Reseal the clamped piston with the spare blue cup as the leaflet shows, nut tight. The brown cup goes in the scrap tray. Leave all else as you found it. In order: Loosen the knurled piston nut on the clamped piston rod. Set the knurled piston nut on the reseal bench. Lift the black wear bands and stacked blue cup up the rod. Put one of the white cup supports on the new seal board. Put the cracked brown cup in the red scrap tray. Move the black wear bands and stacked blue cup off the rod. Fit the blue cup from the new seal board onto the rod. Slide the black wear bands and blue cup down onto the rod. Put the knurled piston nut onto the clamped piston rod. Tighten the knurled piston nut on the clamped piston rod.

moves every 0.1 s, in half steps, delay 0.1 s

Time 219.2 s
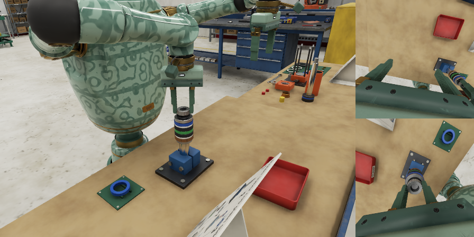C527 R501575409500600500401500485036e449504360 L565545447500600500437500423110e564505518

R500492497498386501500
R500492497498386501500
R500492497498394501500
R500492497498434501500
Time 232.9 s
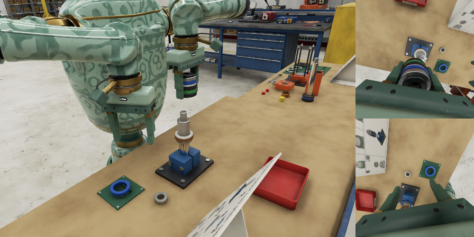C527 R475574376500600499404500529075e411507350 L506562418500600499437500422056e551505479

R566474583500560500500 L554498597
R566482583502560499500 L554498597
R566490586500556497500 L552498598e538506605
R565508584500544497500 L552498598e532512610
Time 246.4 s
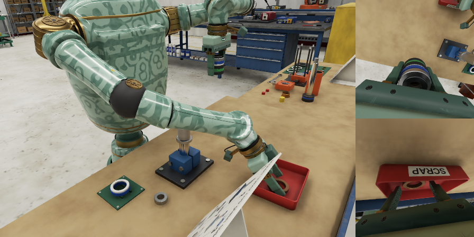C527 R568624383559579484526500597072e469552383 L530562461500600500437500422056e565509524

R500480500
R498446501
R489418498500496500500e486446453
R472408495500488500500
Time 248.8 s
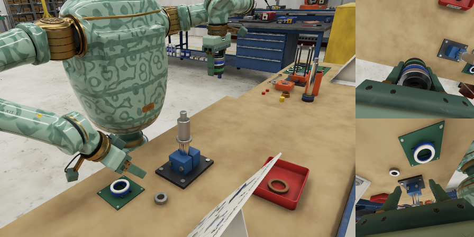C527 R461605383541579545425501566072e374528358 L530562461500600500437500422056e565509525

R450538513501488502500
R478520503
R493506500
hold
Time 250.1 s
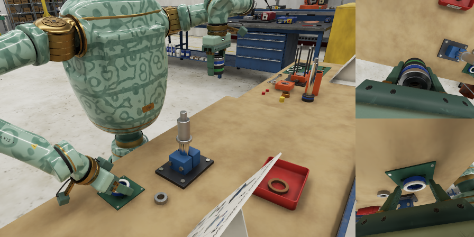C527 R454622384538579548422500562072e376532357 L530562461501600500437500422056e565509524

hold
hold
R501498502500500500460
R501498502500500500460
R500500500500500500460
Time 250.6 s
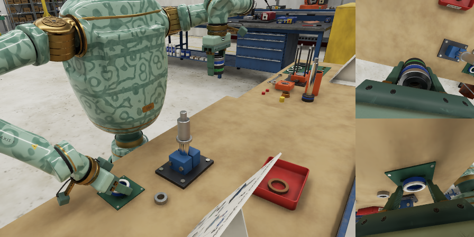C527 R454622384538579548422500562056e376532357 L530562461501600500437500422056e565509524

R498500501500500500490
R498498501500500500490
R498500501500500500490
R500482500
R498454501
R498430501500502500500
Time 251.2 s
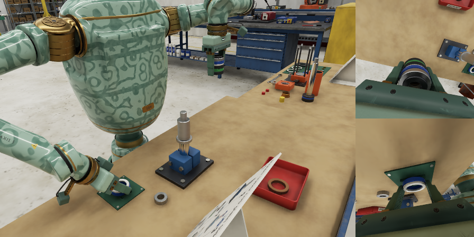C527 R454621384538579548422500562056e376532358 L530562461500600500437500422056e565509524

R500418503502504499500
R502416503502506499500
R505416504503506500500
R512418506501508502500
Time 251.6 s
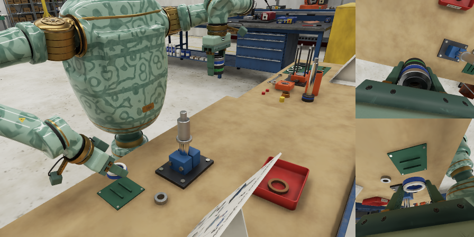C527 R454602384540579546424500565056e366526363 L530562461500600500437500422056e565509524

R522420514500508500500
R535426522500508500500
R546436526502510499500
R555444529502510499500
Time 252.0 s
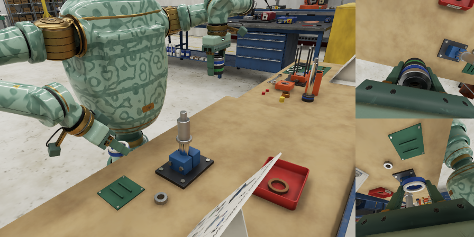C527 R460586387543579543429500570056e367525362 L530562461501600500437500422056e565509524

R560452533500510500500
R564456535500510500500e565492464
R566458531500510497500
R566458531499508498500
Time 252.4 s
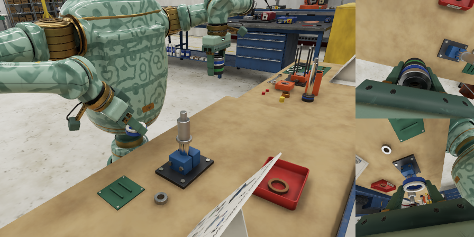C527 R473576394546579540434500575056e380523355 L530562461501600500437500422056e565509524

R563458536500508500500
R561458538500508500500
R564460538500508497500
R565470540500506497500
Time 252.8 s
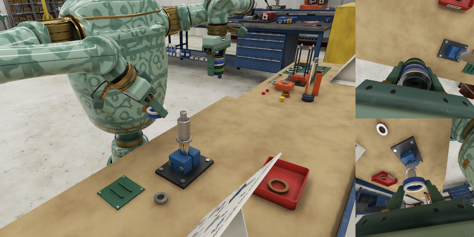C527 R487567401548579538439500579056e397520350 L530562461501600500437500422056e565509524

R567486539500504500500e592484491
R556516531e578496496
R537550521
R516564508
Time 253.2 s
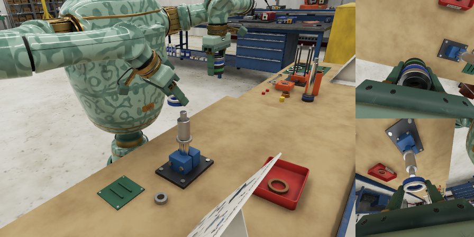C527 R501567409549579537440500580056e414520349 L530562461501600500437500422056e565509524

R504554502
R500536500
hold
R497504500
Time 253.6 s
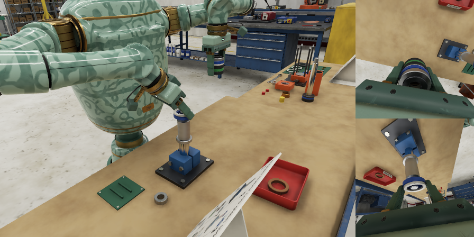C527 R502577409549579537440500580056e415524349 L530562461501600500437500422056e565509524

hold
hold
hold
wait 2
R501508502
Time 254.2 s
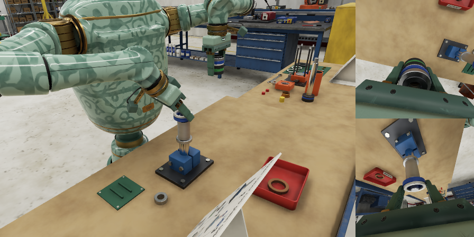C527 R502578409549579537440500580056e415525349 L530562461500600500437500422056e565509524

R501516502
R501518502
R498518501
R498518501
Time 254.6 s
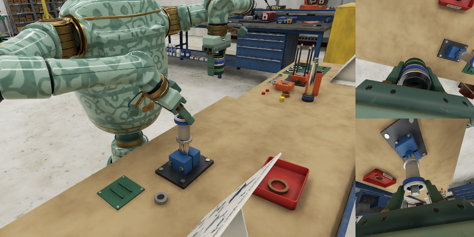C527 R502581409549579537440500580056e416527349 L530562461501600500437500422056e565509524

R498518501
hold
R500504500
hold
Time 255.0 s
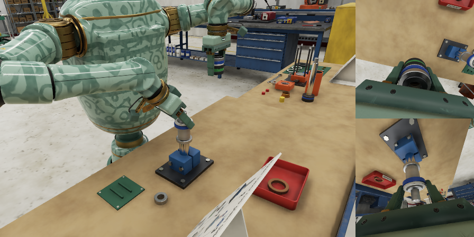C527 R502584409549579537440500580056e416528349 L530562461501600500437500422056e565509524

hold
R498512501
R500526500
R500532500
R500532500
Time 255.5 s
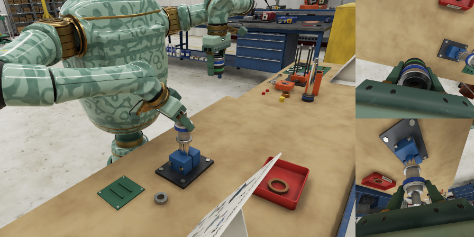C527 R502588409549579537440500580056e416531349 L530562461501600500437500422056e565509524

R500532500
R500530500e504510502
R500518500
hold
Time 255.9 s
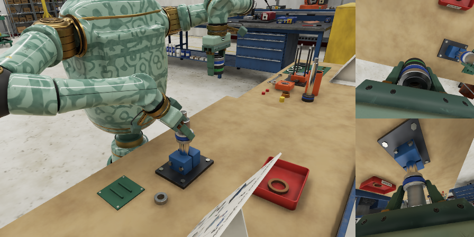C527 R502594409549579537440500580056e417533349 L530562461501600500437500422056e565509524

hold
R500500500500502500519
hold
hold
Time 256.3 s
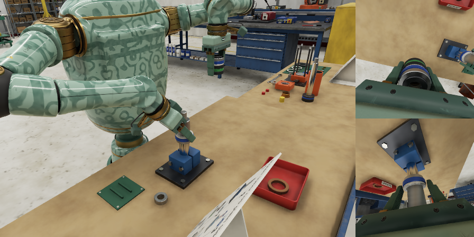C527 R502595409549579536441500581075e417533349 L530562461500600500437500422056e565509524

hold
R494496499
R478480483
R461462462500498500500 L497498495
R452462443497488502500 L480496468
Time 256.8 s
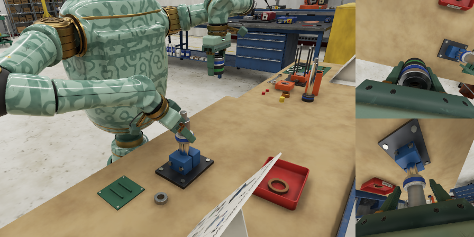C527 R499592407549579536441500581075e410530349 L530562461500600500437500422056e565509524

R455472436495476506500 L463496438
R464486439491460511500 L453496413
R471496449488450514500 L449498404e481492386
R477500457483444514500 L445498402e473500386
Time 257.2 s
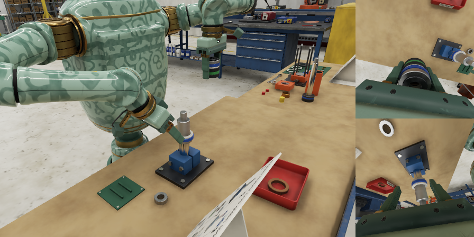C527 R491587395540583540429501570075e403525349 L524562449501600501437501422056e563506510

R480502458481440511500 L442498401
R480508458478438511500 L442496401
R480514455477436509500e544472500 L444496400
R482522457475434506500e548472502 L445504402
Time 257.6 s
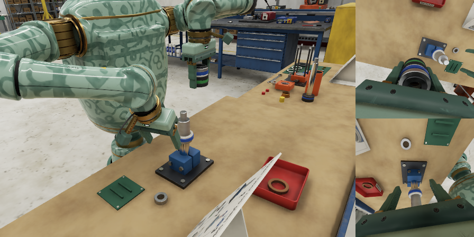C527 R487588386515590540406501534075e409521349 L512562428500600501437501422056e555505486

R484530460471430504500 L447518408
R488542466470426499500 L463550433
R493552473469422495500 L478578462
R499562481467418489500 L491576487e496562483
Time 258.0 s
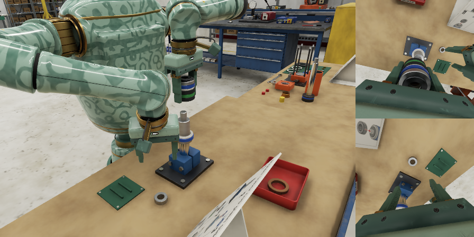C527 R483597377496598522403501476075e420517349 L501569409500600501437501422056e543512466

R501568487471420486500 L499556498
R501574494479438488500 L501538502
R500572497486460490500 L498526501
R502546499494482495500 L498512501
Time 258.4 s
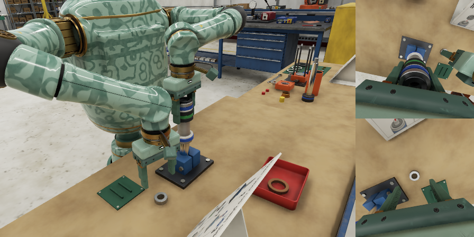C527 R483610374497600503425500433075e425520350 L500580408500600500437500422056e543519466

R501516502498494497500
hold
hold
hold
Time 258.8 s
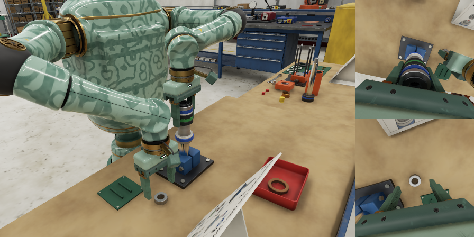C527 R483616374500600500432500427075e426523350 L500582408500600500437500422056e543520466

R499524498500502500485 L500512500
R500546500 L500524500
R498548501 L500530500
R500536500 L498528501
